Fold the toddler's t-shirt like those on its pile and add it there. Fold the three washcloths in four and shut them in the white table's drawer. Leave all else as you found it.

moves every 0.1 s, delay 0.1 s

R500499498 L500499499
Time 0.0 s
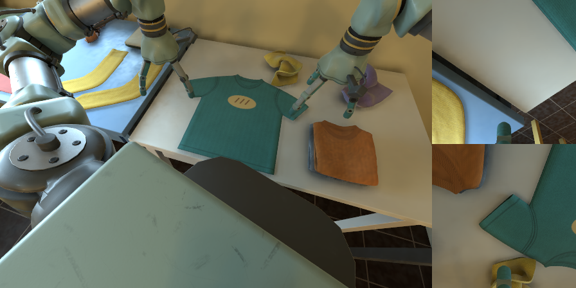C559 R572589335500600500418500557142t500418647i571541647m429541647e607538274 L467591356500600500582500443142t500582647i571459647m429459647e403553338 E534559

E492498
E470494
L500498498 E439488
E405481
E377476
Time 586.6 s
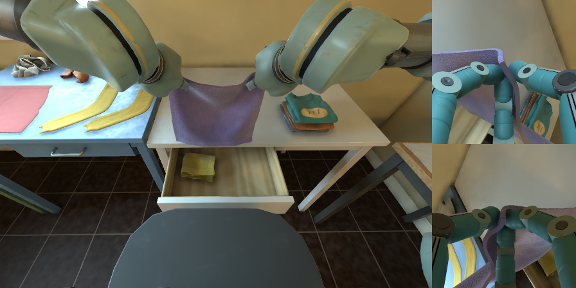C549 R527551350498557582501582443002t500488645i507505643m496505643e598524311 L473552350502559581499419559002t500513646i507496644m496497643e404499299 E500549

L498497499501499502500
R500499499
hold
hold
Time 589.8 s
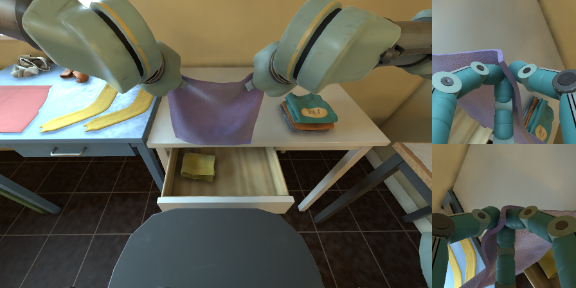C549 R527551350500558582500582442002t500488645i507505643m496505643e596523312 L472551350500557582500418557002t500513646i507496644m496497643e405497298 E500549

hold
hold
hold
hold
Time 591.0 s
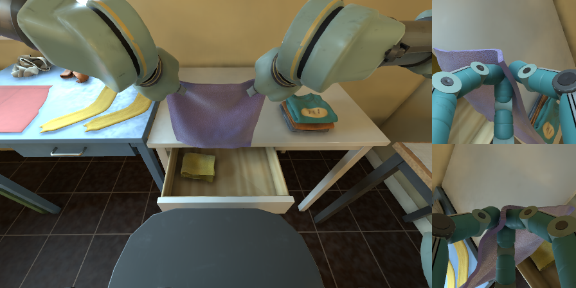C549 R528555348500564577500577436002t500489645i507505643m496505643e597523311 L471555348500564577500423564002t500513646i507496644m496497643e404498298 E500549

R501513497495500500500t500510495m508492494 L498513497
R500515499i489492493 L499515499
R500517501m509492494 L500517501499500500500
R500518503 L501518503
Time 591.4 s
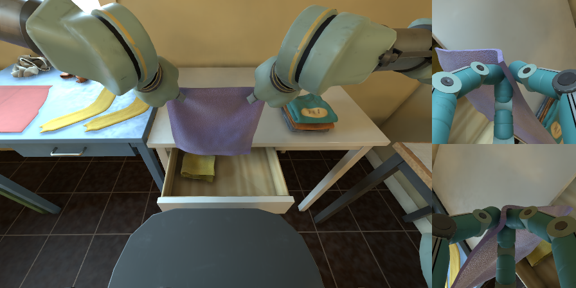C549 R529560347500568573500573432002t500489645i506505644m496505643e598525312 L470560347500568573500427568002t500513646i507496644m496497643e403500299 E500549

R500519504 L500519504
R500519505 L500519505
R500518506 L500518506
R500515507 L500516507
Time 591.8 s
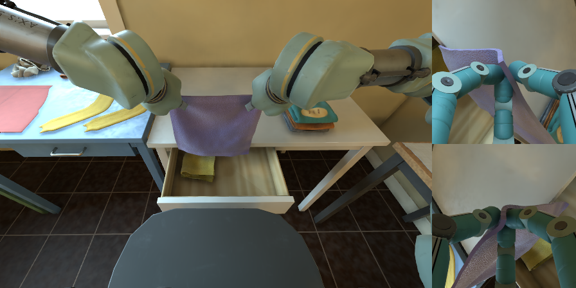C549 R529567349500568573500573432002t500489645i506505644m496505643e598531313 L470567349500568573500427568002t500513646i507496644m496497643e403504303 E500549

R500513509501500500500 L500513510501500500500
R500511512502500500500 L500511513502500500500
R500510517503500500500 L500510517503500500500
R500508522 L500509521
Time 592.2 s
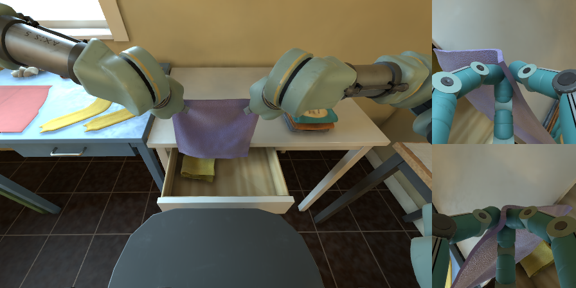C549 R529572353500567574500574433002t500489645i506505644m496505643e598538315 L470572353500567574500426567002t500513646i507496644m496497643e404509306 E500549

R500508525502500500500 L500508525502500500500
R500507528502500500500e498531503 L500507528502500500500e499513507
R500507529503500500500 L500507529503500500500e500519509
R501508529503500500500 L500507530503500500500
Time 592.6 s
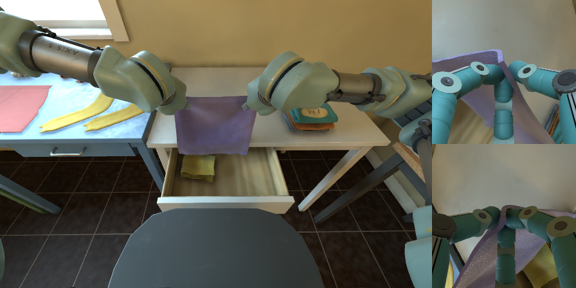C549 R529575362500566575500575434002t500489645i506505644m496505643e598546316 L470575362500566575500425566002t500513646i507496644m496497643e404515309 E500549

R500508529503500500500 L500508529503500500500
R500508528503500500500 L500508528
R500508526503500500500 L500508526503500500500
R500509524 L501509525
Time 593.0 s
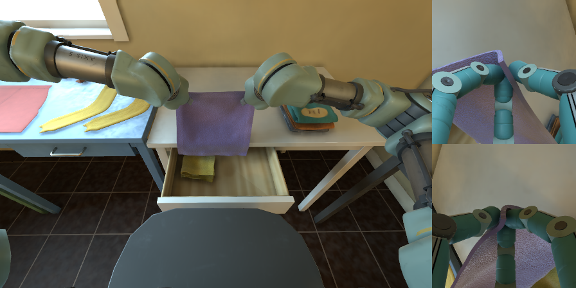C549 R529578372500564577500577436002t500489645i506505644m496505643e596554316 L470578372500564577500423564002t500513646i507496644m496497643e404521311 E500549

R500510523502500500500 L500510524503500500500
R500511523502500500500t500511495 L500511524
R500512523503500500500 L500511523503500500500
R500511524 L500511523
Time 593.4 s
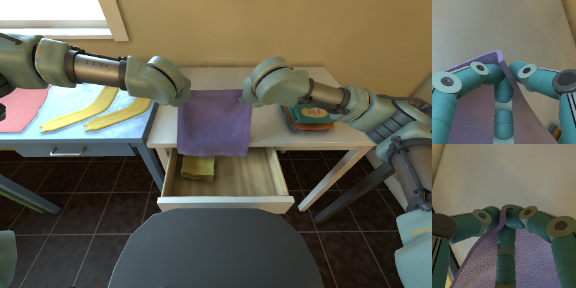C549 R529582381500562579500579438002t500489645i506505644m496505643e595560316 L470582381500562579500421562002t500513646i507496644m496497643e406526314 E500549

R500511523503500501500 L500512523502500500500
R500511523 L500512523502500500500
R500512523502500500500 L500512523502501500500
R500512523502500500500 L500511522503501500500
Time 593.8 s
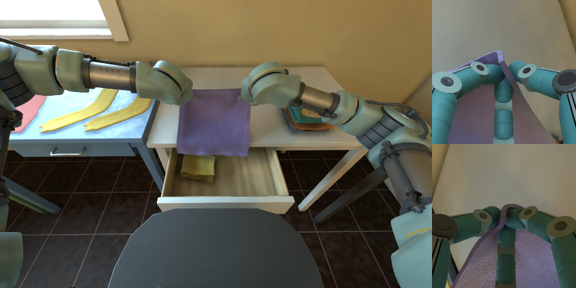C549 R529586390500560580499580440002t500489646i506505644m496505643e593564317 L470586390500560580500420560002t500513646i507496644m496497643e408531316 E500549

R500511521502500500500 L500510521
R500509518502500500500 L500509518502500499500
R500507514502500500500 L500507514
R500504510 L500505510501500500500
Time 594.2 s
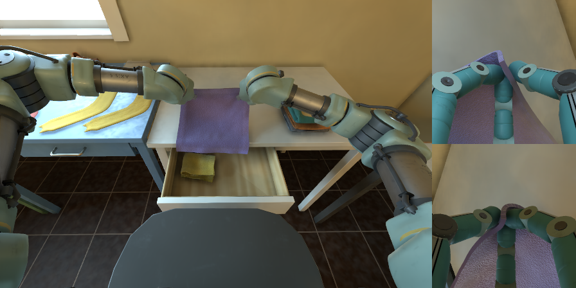C549 R529591397500558581500581442002t500489646i506505644m496505643e590567317 L470590397500558581500419558002t500513646i507496644m496497643e410536318 E500549

L501502505501500500500
hold
R500499499 L500499499
hold
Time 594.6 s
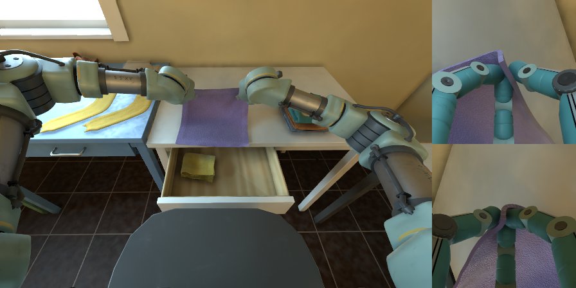C549 R529592399500558582500582442002t500489646i506505644m496505643e589568317 L470592399500558582500418558002t500513646i507496644m496497643e411538319 E500549

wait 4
R500500498 L500500498
R500502497 L500503497
R500507495 L500507496
R500510494 L500510495
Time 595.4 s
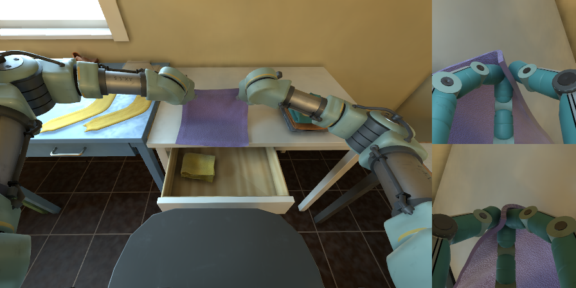C549 R529592399500557582500582443002t500489646i506505644m496505643e589568317 L470592399500557582500418557002t500513646i507496644m496497643e411539319 E500549

R500513493 L500513494
R500515492 L500515493
R500515490 L500515491
R500514489 L500514489
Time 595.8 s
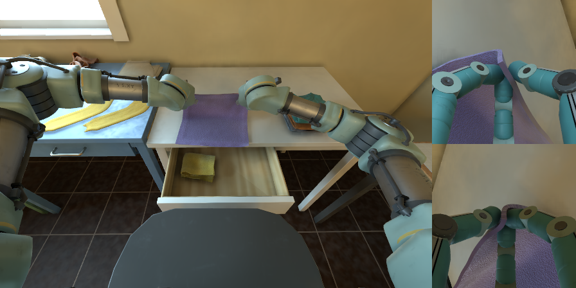C549 R529597397500557582500582443002t500489646i506505644m496505643e590571316 L470597398500557582500418557002t500513646i507496644m496497643e410542319 E500549

R500512486 L500511487
R499509484 L499509485
R499508480 L499508481
R499507477 L499507478
